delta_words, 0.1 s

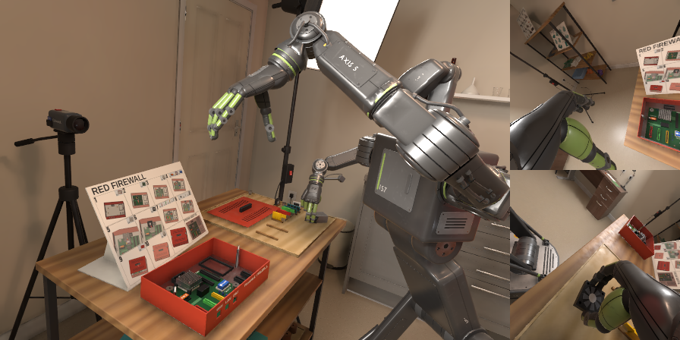R 299 501 1242, 0 100 0, -35 0 -94, 45, tips 15 17 124, 24 77 126, 6 77 125, -10 42 56, -22 41 51. L -13 90 617, 0 100 0, 97 0 23, 96, tips 15 12 123, 21 -106 124, 4 -106 125, -13 -107 122, -28 -104 102. Base. Camera 568, 3 25 97, 99 -11 0

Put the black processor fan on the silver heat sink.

R right 0 close 16t503535489i498482496m499482494r500502499l500501500 L right 0 B500500500
